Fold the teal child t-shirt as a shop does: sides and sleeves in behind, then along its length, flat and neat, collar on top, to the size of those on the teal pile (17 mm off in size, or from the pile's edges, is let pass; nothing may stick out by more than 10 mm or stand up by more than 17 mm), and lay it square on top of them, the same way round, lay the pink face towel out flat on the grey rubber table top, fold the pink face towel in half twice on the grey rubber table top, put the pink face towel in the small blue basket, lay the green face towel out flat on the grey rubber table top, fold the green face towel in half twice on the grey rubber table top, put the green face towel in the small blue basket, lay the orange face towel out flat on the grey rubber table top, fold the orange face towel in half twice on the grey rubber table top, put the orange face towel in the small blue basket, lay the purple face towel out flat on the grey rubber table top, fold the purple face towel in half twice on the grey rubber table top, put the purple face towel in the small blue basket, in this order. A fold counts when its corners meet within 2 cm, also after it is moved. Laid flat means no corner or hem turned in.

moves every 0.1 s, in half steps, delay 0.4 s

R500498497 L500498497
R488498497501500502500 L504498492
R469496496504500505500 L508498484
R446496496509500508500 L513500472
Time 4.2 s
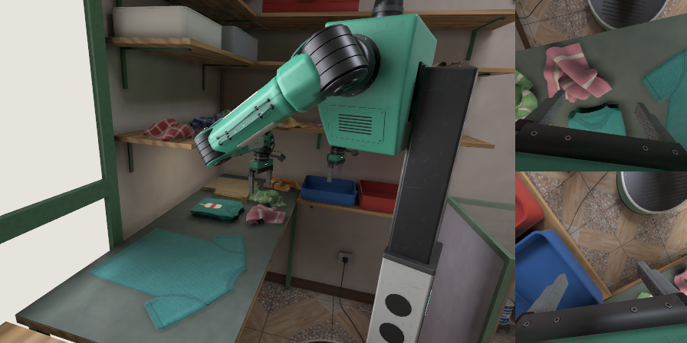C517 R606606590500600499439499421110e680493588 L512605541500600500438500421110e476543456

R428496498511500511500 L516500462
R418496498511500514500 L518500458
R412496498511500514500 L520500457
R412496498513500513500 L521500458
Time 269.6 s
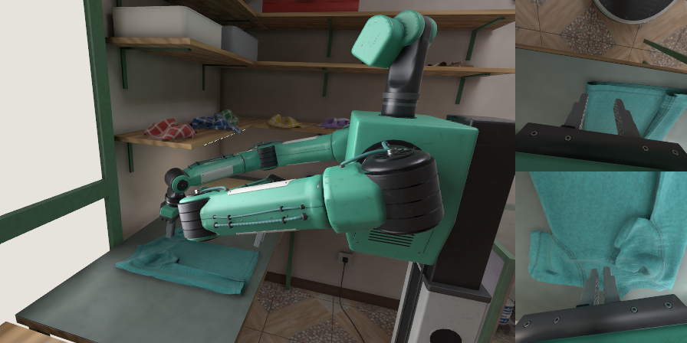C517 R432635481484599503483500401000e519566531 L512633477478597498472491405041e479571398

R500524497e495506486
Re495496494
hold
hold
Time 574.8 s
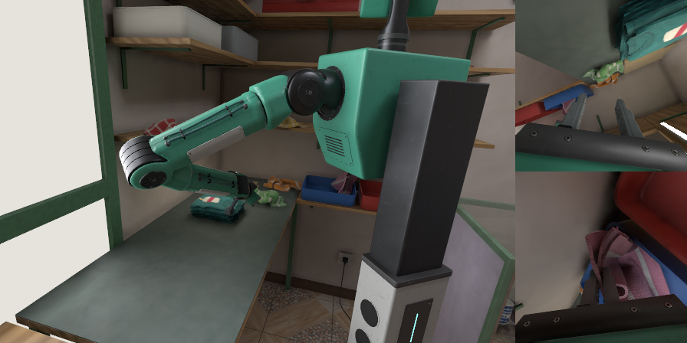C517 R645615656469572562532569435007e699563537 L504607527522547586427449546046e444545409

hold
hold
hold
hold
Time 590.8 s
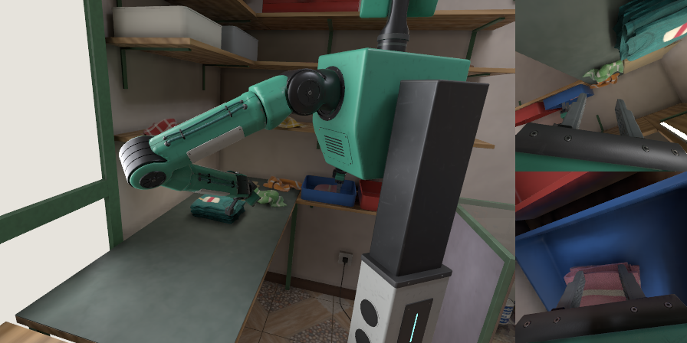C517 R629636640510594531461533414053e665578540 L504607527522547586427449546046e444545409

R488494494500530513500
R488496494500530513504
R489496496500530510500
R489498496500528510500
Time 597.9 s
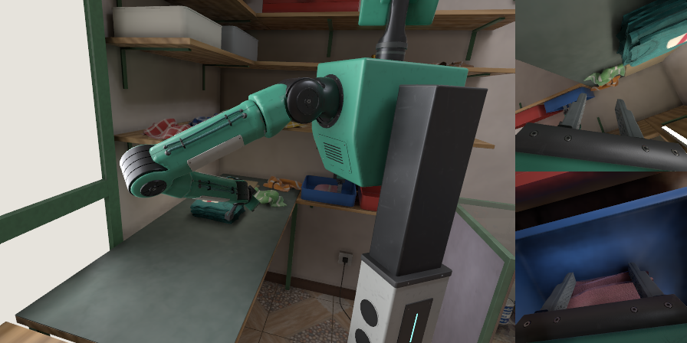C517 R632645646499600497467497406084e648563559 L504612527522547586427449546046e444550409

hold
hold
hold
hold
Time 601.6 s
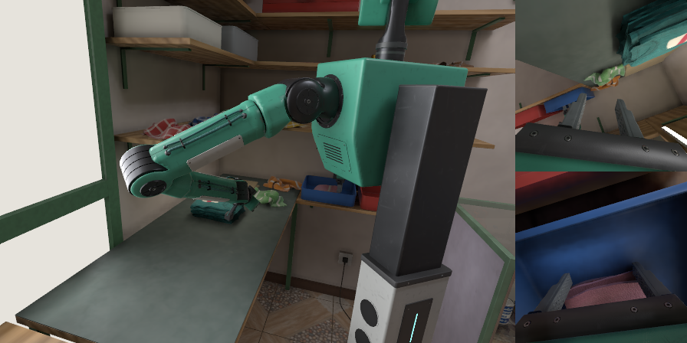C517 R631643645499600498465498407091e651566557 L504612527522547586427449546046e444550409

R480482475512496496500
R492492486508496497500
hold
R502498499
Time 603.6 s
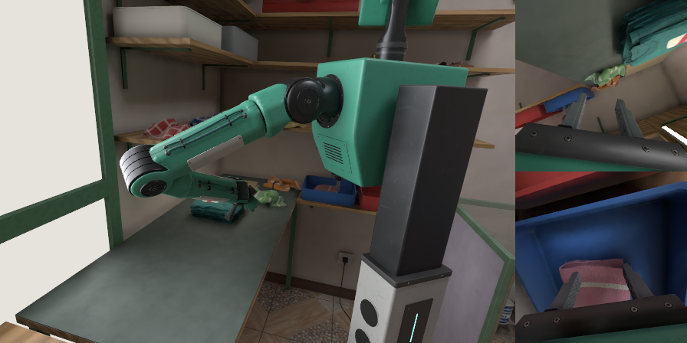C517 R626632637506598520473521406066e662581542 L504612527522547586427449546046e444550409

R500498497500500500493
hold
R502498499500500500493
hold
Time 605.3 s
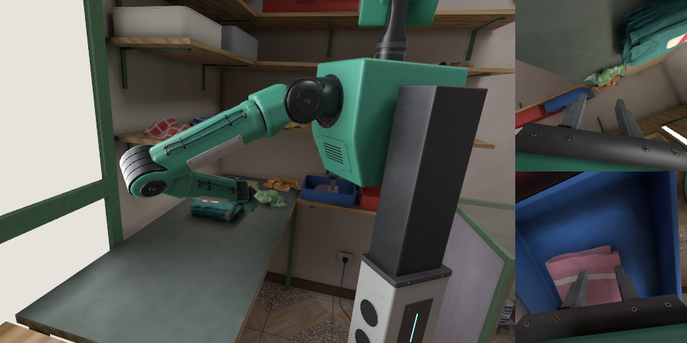C517 R619633636506599515463516409043e656581543 L504612527522547586427449546046e444550409

hold
hold
hold
R502516499501500502500
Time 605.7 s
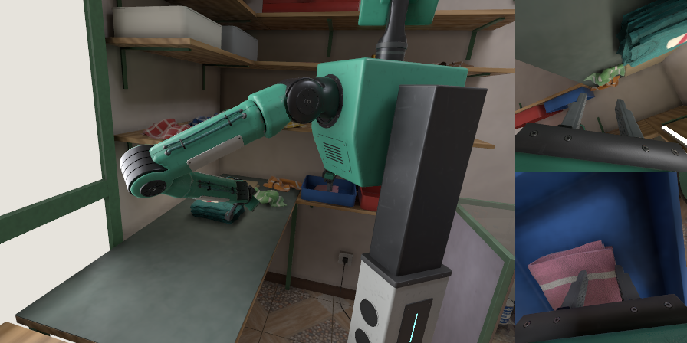C517 R614640636506599512457514411043e650580544 L504612527522547586427449546046e444550409

R502530499501498502500
R502522499
hold
hold
hold
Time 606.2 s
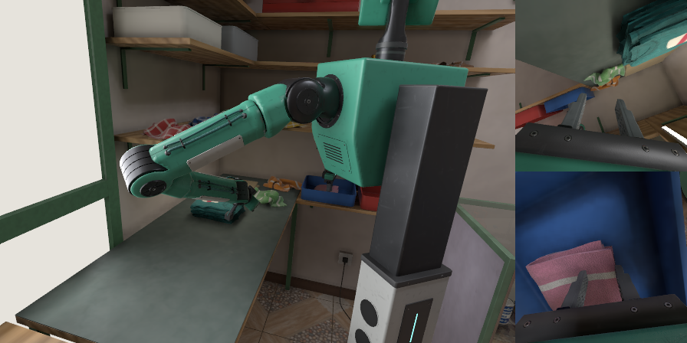C517 R614641636506599513457514411043e650580544 L504612527522547586427449546046e444550409

hold
hold
hold
hold
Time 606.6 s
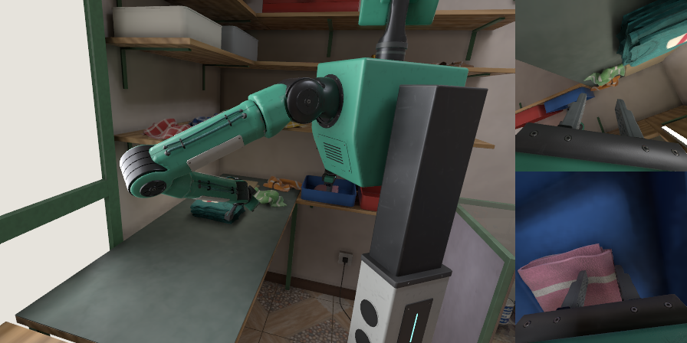C517 R614644636506599513458514411043e649580544 L504612527522547586427449546046e444550409

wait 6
R502502499500500500494
R503500500502500499500
R505500504504500499493
R505500504506500498500
R505500504506500498494
R506500505508500497500
R506500505509500495493
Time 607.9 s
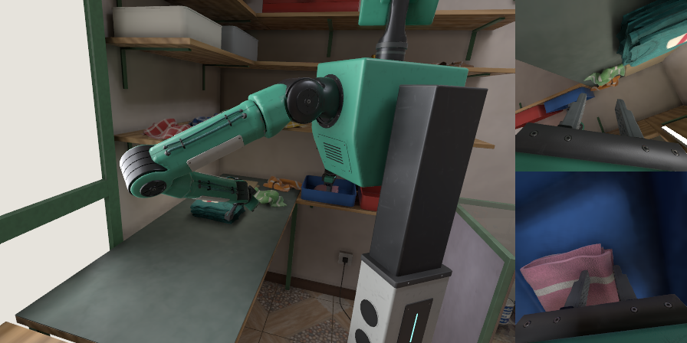C517 R614644637506599514458515411031e649580544 L504612527522547586427449546046e444550409

R506500505509500495500
R506500505509500495493
R505500506509500495500
R506498505508500497494
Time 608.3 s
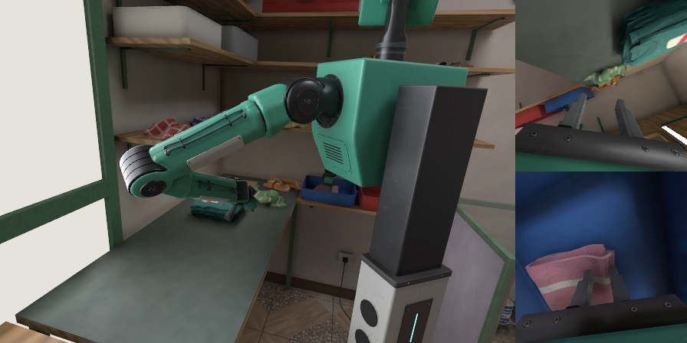C517 R615644638508598519458521412020e650581543 L504612527522547586427449546046e444550409

R506498505
R505502504502500499496
R504500502
hold
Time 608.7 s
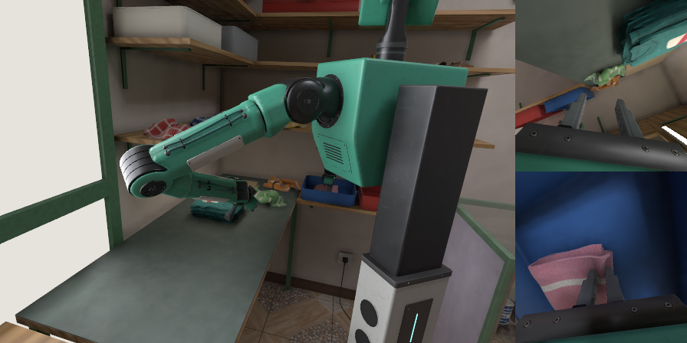C517 R615644639511596525459527413014e651582542 L504612527522547586427449546046e444550409

hold
R502502499500500500497
hold
R503502498500500500497
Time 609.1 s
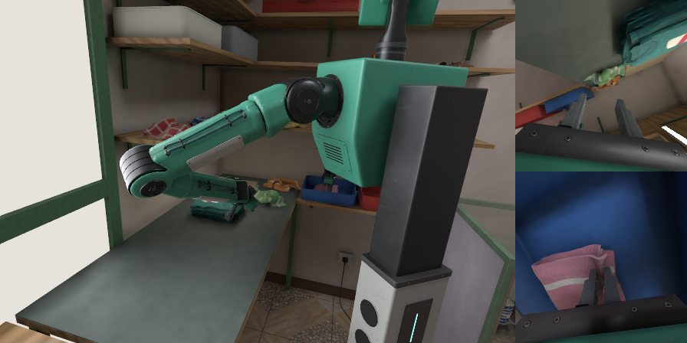C517 R616643640512596527459529414009e651582542 L504612527522547586427449546046e444550409

R503502498500500500504
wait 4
R503496500
R503490500
R503484500
R503478500
R503476500
R503476500
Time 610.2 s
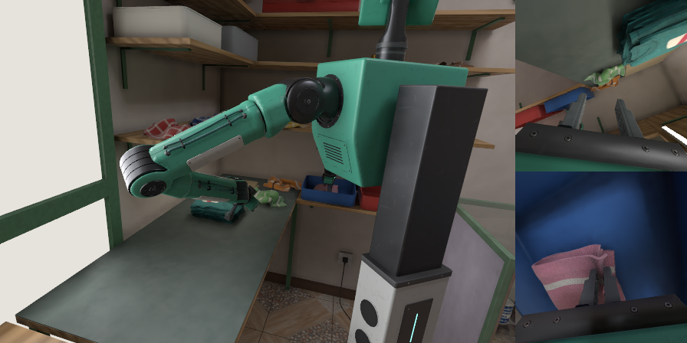C517 R616643640512596527459529414009e651582542 L504612527522547586427449546046e444550409

R503480500498502501500
R503486500
R502492499500500500500
R502496499
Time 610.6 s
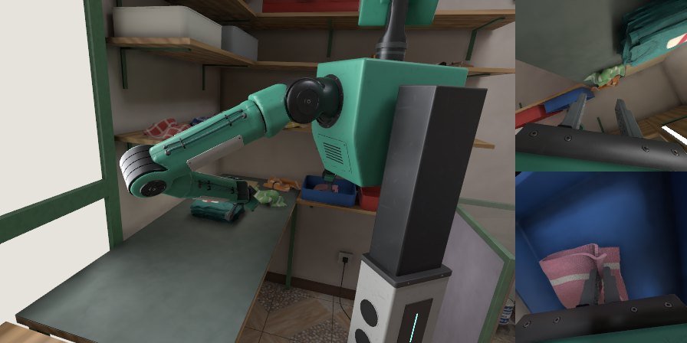C517 R616639640512596527459529414009e652582543 L504612527522547586427449546046e444550409

hold
hold
hold
R497504500503502500500
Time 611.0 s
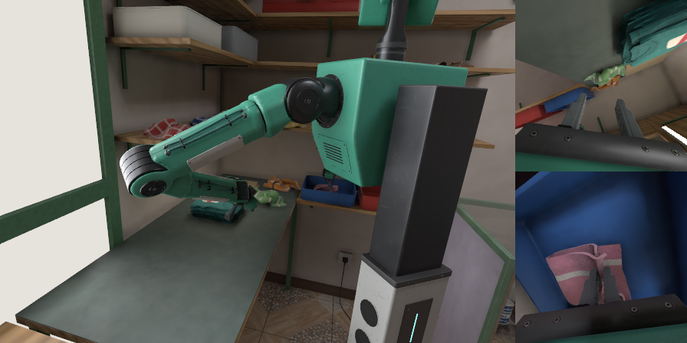C517 R616636641512596526458528414009e652581543 L504612527522547586427449546046e444550409

R494510502503504500500
R493520501502506499500
R493526501500506500510
R495526496
R497516492497500502510
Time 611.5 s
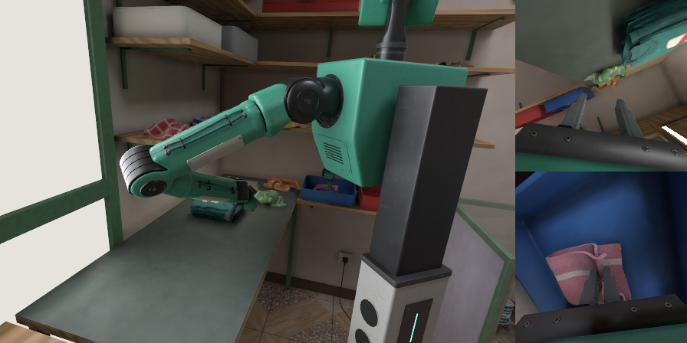C517 R616637641512596526458529414009e652581543 L504612527522547586427449546046e444550409

R497508490492500503500
R496502488489500506511
R495500486486500508500
R496498488486500508510
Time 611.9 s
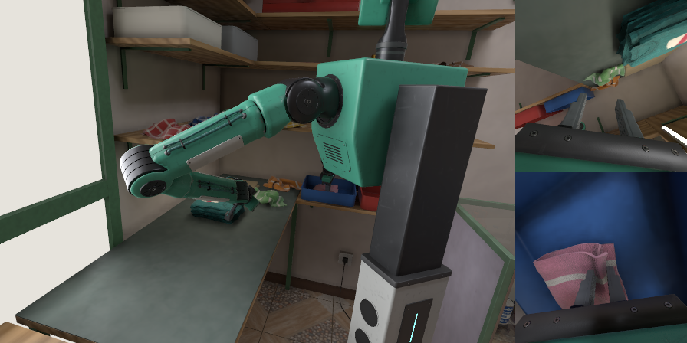C517 R614642641513596526455529415025e649581544 L504612527522547586427449546046e444550409

R496496488488500507500
R497494487491500505500
R499482488
R499470493500498500500
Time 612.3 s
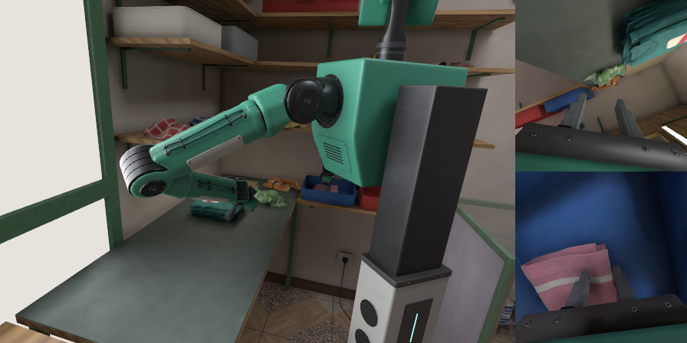C517 R613643639509598517454519413045e648580545 L504612527522547586427449546046e444550409

R502466499504498499500
R502468503506496498500
R504468505508494497500
R502468509508494497497
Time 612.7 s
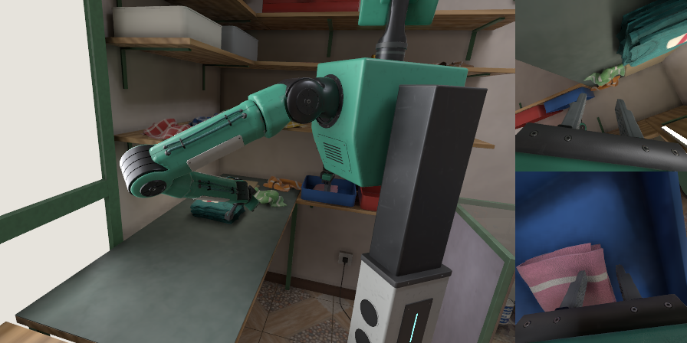C517 R612640637506599512454513412046e647579545 L504612527522547586427449546046e444550409

R502476509506496498500
R503482508503496498500
R502490503502498499500
hold
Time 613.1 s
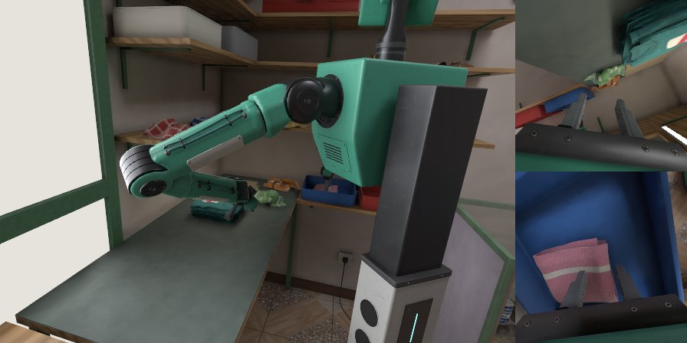C517 R612633637507598517457518411046e650580545 L504612527522547586427449546046e444550409

hold
hold
hold
R510500503498496501506
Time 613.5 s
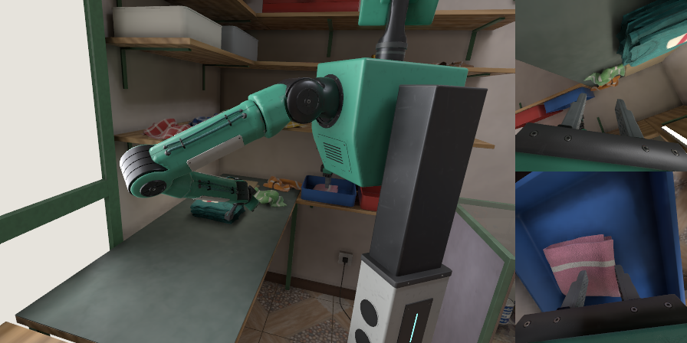C517 R612630639508598519459521411043e650579546 L504612527522547586427449546046e444550409

R519500508496492501514
R529502515494490502500
R534504517492486503509
R534506517491484505500
R532508515491486505507
R534510514491486502500
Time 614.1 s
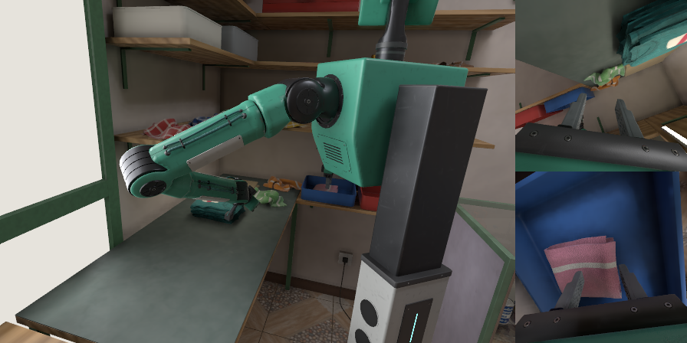C517 R614631640508598518462519410057e651578546 L504612527522547586427449546046e444550409

R533512513491484502506
R529520511492484503500
R526526510492486503500
R515530506496492501500
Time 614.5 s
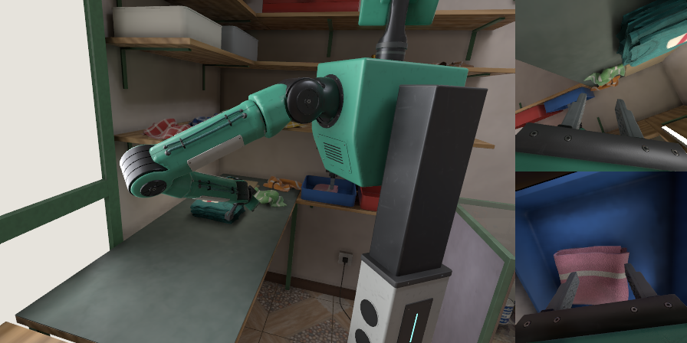C517 R620633644503599512472512405073e653574551 L504612527522547586427449546046e444550409

R504532499497496500500
R502528496
R502518496
R500508497
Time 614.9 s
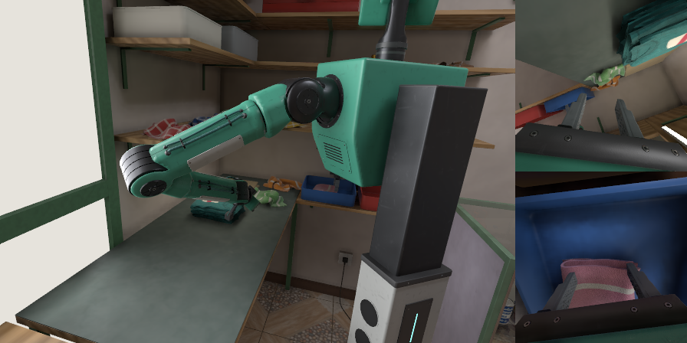C517 R627637647501600505483505402079e652568555 L504612527522547586427449546046e444550409

R502504496
hold
hold
hold
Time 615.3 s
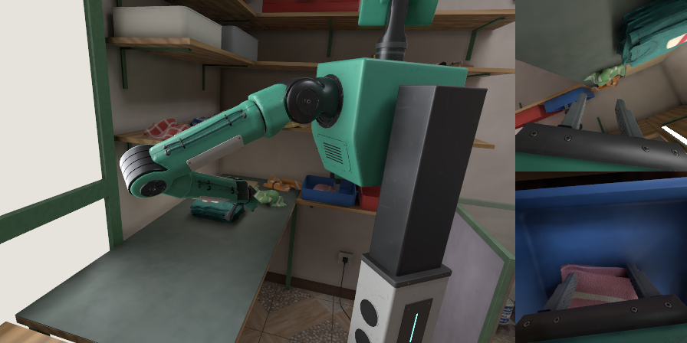C517 R627643647501600504485504401079e649566557 L504612527522547586427449546046e444550409

hold
hold
R502500496
hold
R502502496
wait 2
R502500496500500500500
R502502496502500499500
R502502496503500500500
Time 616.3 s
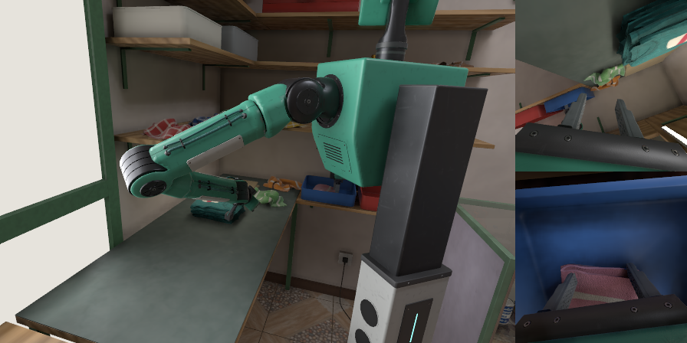C517 R627644648501600505485505401079e649566557 L504612527522547586427449546046e444550409

R502500496503500500500
R502502496500500500505
R503502498500502500500
R503500500500502500503
hold
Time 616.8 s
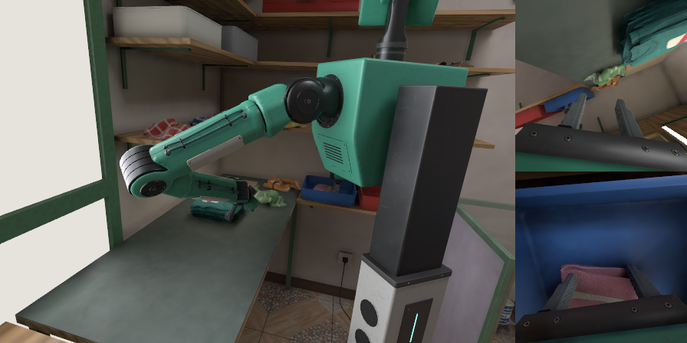C517 R627644648501600507485507401079e650567556 L504612527522547586427449546046e444550409

R504500502500502500504
hold
R503500500500502500500
hold
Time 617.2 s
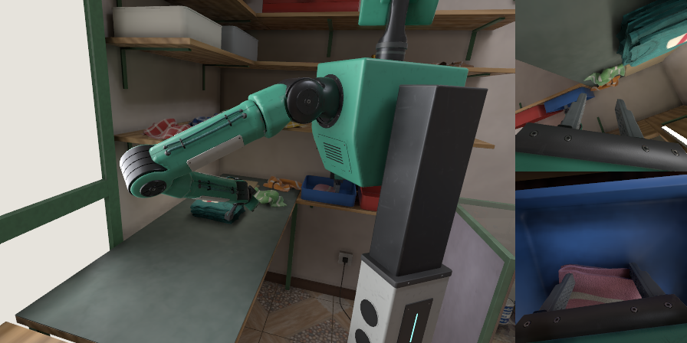C517 R627644648501600507484507402086e650567556 L504612527522547586427449546046e444550409

hold
R503502498
hold
hold
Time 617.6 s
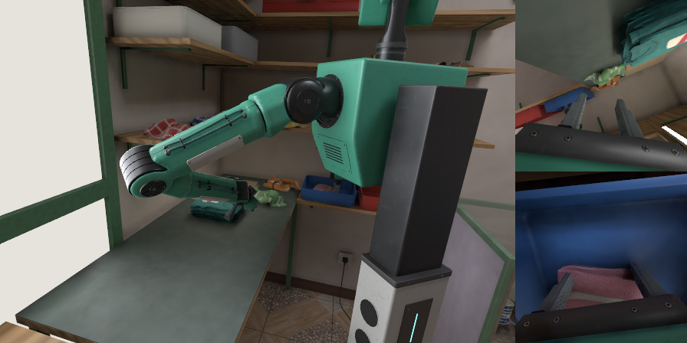C517 R627644648501600507483507402090e649567557 L504612527522547586427449546046e444550409

R503486498497502500500
R505472496500504500493
R499462496504504499500
R490460490510506497493
R475460484515510496500
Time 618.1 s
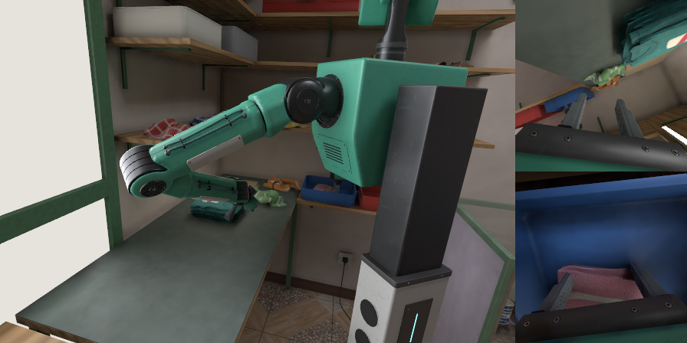C517 R628644649501600507483507402090e649566557 L504612527522547586427449546046e444550409

R463466475518510496493
R458470475518508496500
R459474474516506495493
R460476475516504495500
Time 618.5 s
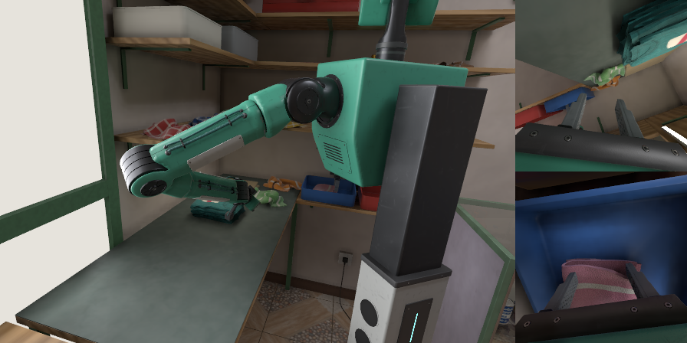C517 R626636648503599512479512403076e653570554 L504612527522547586427449546046e444550409

R462480474515504496493
R470484478512504499500
R479490483509502498493
R491494492
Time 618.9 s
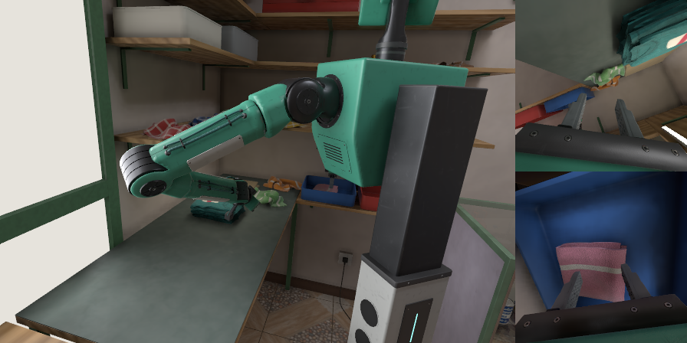C517 R617629642507597525474526407062e656578546 L504612527522547586427449546046e444550409

R500498497500500500493
R503498500
R502498499500500500493
R502498499
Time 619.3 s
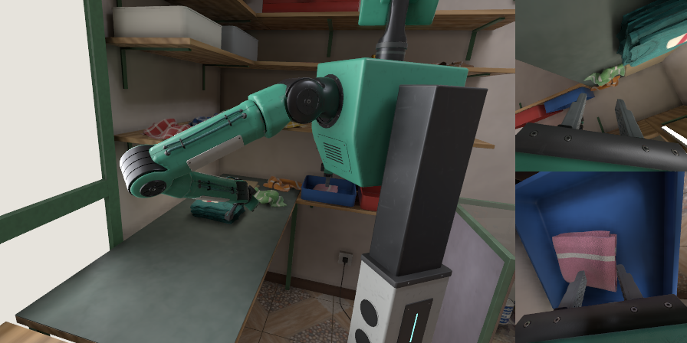C517 R611627638510594532473534410048e655582542 L504612527522547586427449546046e444550409

R499494496503500500500
R492482486509496498500
R483470475516492495496
R472464464522490493500
